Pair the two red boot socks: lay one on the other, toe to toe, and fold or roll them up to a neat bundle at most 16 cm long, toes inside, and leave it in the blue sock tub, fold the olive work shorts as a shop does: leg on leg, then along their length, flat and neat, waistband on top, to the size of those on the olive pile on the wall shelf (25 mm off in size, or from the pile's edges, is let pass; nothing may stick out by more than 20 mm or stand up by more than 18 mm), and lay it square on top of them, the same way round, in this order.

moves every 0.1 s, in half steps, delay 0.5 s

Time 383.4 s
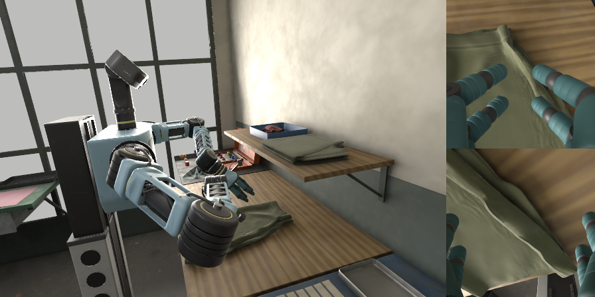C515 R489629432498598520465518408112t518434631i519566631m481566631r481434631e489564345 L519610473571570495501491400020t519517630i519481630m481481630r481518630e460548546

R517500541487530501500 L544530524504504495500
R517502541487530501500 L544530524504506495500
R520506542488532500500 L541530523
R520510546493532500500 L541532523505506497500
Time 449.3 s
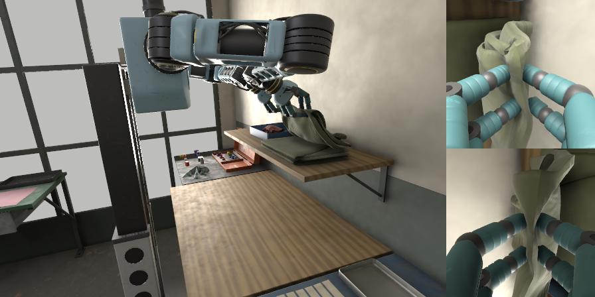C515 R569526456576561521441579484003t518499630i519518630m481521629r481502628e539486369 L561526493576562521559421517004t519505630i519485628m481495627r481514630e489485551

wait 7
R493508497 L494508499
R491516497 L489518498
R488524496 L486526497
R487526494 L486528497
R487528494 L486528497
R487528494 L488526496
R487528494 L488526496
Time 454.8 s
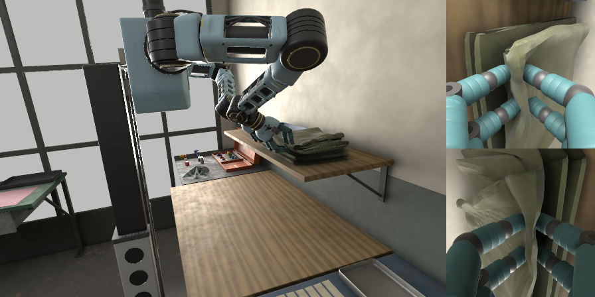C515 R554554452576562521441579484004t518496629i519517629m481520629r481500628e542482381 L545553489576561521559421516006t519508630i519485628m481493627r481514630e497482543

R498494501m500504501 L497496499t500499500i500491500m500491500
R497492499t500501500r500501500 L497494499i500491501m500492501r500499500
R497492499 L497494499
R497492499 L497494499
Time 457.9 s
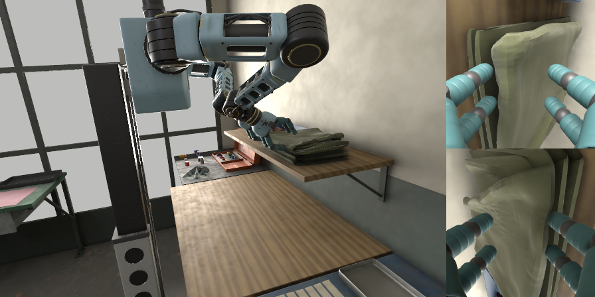C515 R550549451576562521441579483050t518467631i519533632m481533631r481466631e542480380 L541549488576561521559421517050t519533631i519466631m481467631r481533631e496480544

R471484492 L470484491
R474486493 L471486492
R480490494 L478488495
L486494497501500502500
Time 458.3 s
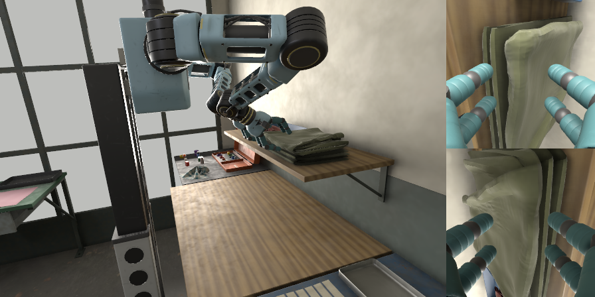C515 R546548449576562521441579483050t518467631i519533632m481533631r481466631e542481381 L536548486576561521559421516050t519533631i519466631m481467631r481533631e497480543

hold
hold
hold
hold
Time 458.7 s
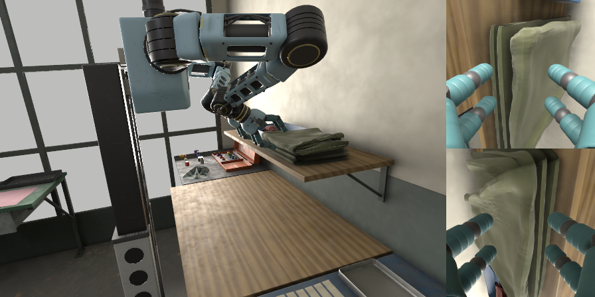C515 R541546448576562521441579484050t518467631i519533632m481533631r481466631e542480382 L531546485576561521559421516050t519533631i519467631m481467631r481533631e497481542

hold
L500494500508508502500t500512500i500488500m500488500r500512500
L502492499518518505500t500524500i500477500m500476500r500524500
L503488501526524507500t500531500i500469500m500468500r500532500
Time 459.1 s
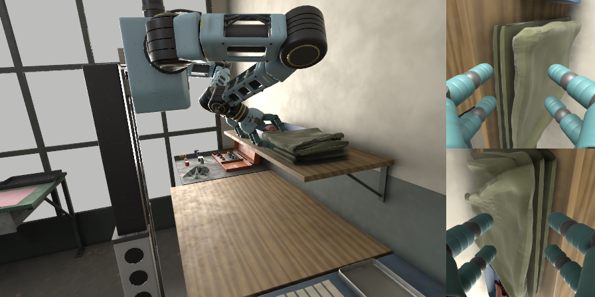C515 R540545448576562521441579484050t518467631i519533632m481533631r481466631e542480382 L530545485576562521560421516050t519533631i519467631m481467631r481533631e497481542

L503488501530526509500
L503486501530528509500
L504486502530528509500i500494499r500505499
L504486502530528509500
L504486502530526509500e502458492
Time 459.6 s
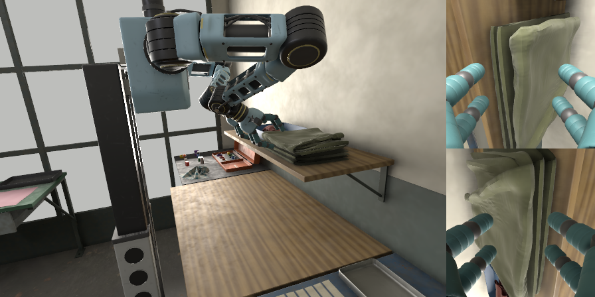C515 R540545448576562521441579483050t518467631i519533632m481533631r481466631e542480382 L530545485576562520562422509078t519548632i519454632m481454632r481546632e498479542

L503486501532526508500e504460488
L503486501530526506500e502460489
L503486501529528508500e498460489
L503486501530528509500e496462491
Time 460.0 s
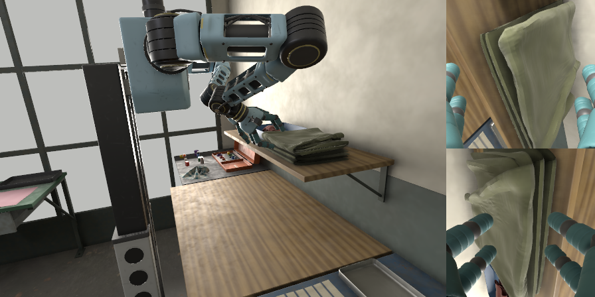C515 R540545448576562521441579484050t518467631i519533632m481533631r481466631e542480382 L531543485576563519565426485112t519566631i519434631m481434631r481566631e498474541

L504486502530528509500e495462492
L504486502530526509500
L504486502530526509500
L503486501530526509500
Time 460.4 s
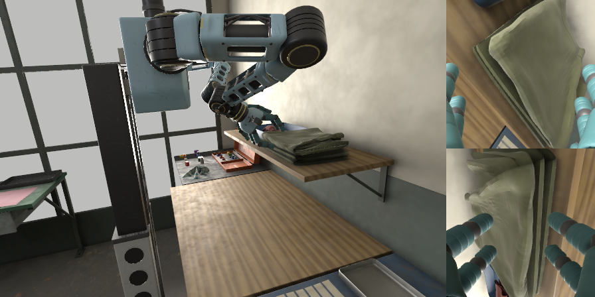C515 R540545448576562521441579483050t518467631i519533632m481533631r481466631e542480382 L532540485575563519565433463112t519566631i519434631m481434631r481566631e499467540

L503486501530528509500
L503486501529528508500
L503486501529528508500
L503486501529526508500
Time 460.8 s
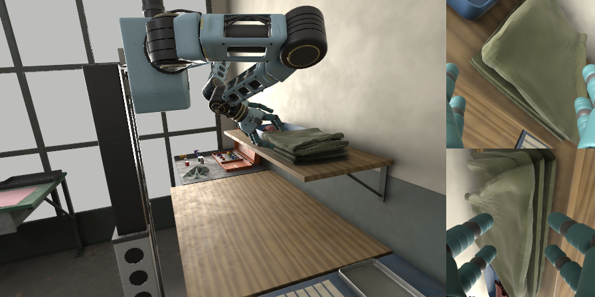C515 R540545448576562521441579483050t518467631i519533632m481533631r481466631e542480382 L533538486575564517561445443112t519566631i519434631m481434631r481566631e498461538

L503486501530526509500
L506486501530526509500e492460484
L504486502530528509500
L504486502530528509500
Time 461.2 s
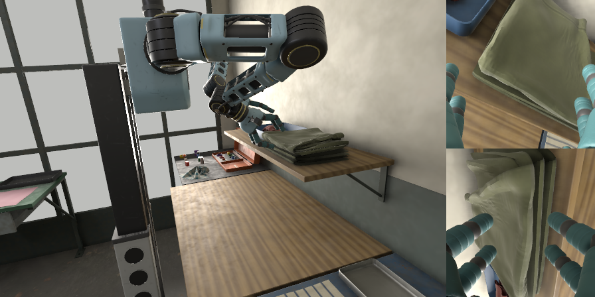C515 R540545448576562521441579484050t518467631i519533632m481533631r481466631e542480382 L534536486574565517553459426112t519566631i519434631m481434631r481566631e497455537

L503486501530528509500
L503486501529526508500
L503486501529526508500
L504486502530526506500
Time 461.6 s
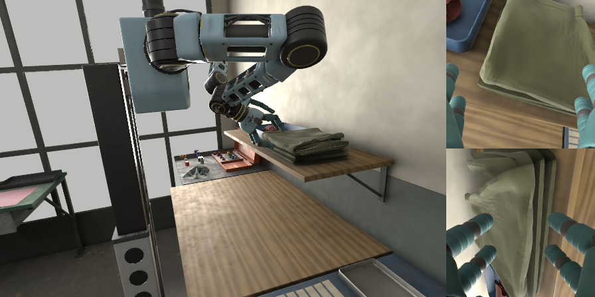C515 R540545448576562521441579484050t518467631i519533632m481533631r481466631e542480382 L535534486573566516542475413112t519566631i519434631m481434631r481566631e496449535

L504486502532528508500
L504486502532528508500
L503486501530526509500
L503486501527524509500
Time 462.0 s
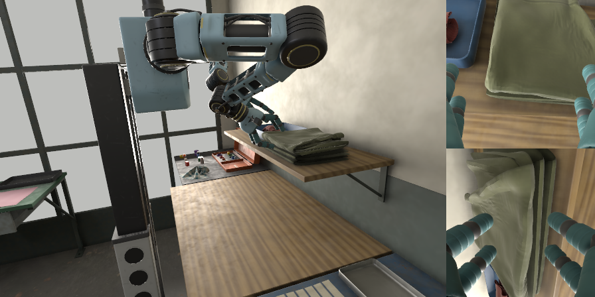C515 R540545448576562521441579484050t518467631i519533632m481533631r481466631e542480382 L536532486573567516528492404112t519566631i519434631m481434631r481566631e494443533

L502490499519518507500
hold
hold
hold
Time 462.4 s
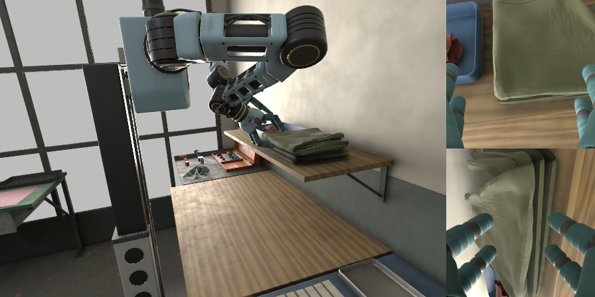C515 R540545448576562521441579484050t518467631i519533632m481533631r481466631e542480382 L537530487572567517513511401112t519566631i519434631m481434631r481566631e492438530

hold
L498494501511508502500e494488487
L501490502519518504500
L503488501528524506500
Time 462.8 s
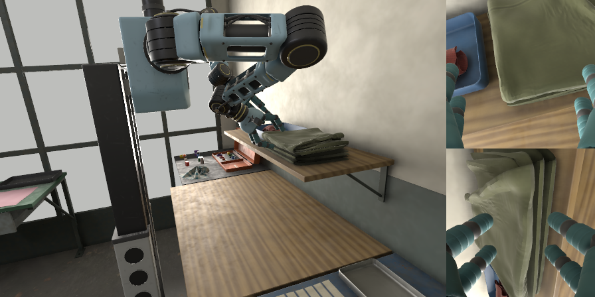C515 R540545448576562521441579484050t518467631i519533632m481533631r481466631e542480382 L537529487571568517503521402112t519566631i519434631m481434631r481566631e490435528

L503486501530526509500
L503486501530526509500
L503486501530528509500
L504486502530528509500
L504486502530528509500e484474475
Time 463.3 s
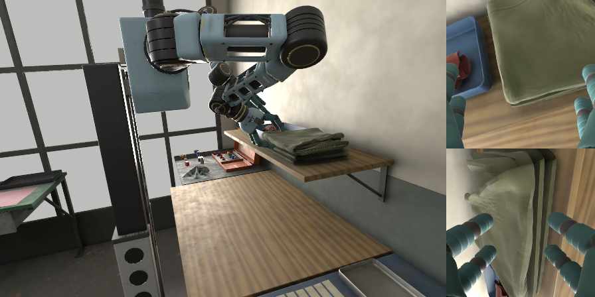C515 R540545448576562521441579483050t518467631i519533632m481533631r481466631e542480382 L538528487571568517497527404112t519566631i519434631m481434631r481566631e489433527

L504486502530528509500
L506484501527524509500
L513482501
L524476501503502505500
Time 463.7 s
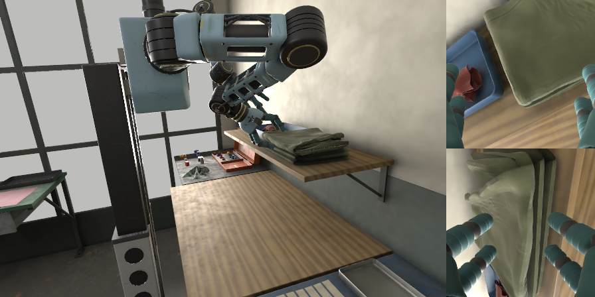C515 R540545448576562521441579484050t518467631i519533632m481533631r481466631e542480382 L538526487570569518481543412112t519566631i519434631m481434631r481566631e487429524

L537470502489490502500e491504527
L546466501478480500500e496518545
L550464503473474499500e500522548
L553462504470472498500
